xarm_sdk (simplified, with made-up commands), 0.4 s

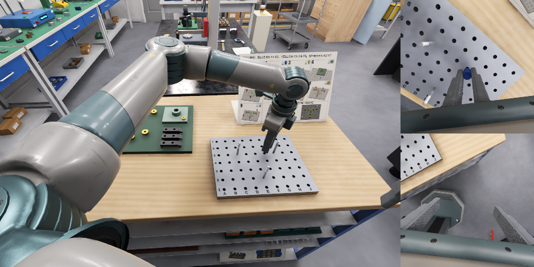R 453 -262 224, 0 0 -100, 0 -100 0, 128. L 628 56 62, 0 0 -100, 99 -14 0, 18. Base. Head 31 45. Camera 126 40 572, 60 36 -71, 51 -86 0
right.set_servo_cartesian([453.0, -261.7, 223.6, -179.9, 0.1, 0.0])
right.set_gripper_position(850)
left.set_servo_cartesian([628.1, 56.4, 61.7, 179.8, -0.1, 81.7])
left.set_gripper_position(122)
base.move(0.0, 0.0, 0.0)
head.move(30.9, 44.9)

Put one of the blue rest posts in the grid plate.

right.set_servo_cartesian([452.9, -261.6, 223.6, -180.0, 0.1, 0.0])
left.set_servo_cartesian([628.8, 58.7, 51.3, 179.8, -0.1, 81.7])
left.set_gripper_position(0)
base.move(0.1, -0.1, 0.0)
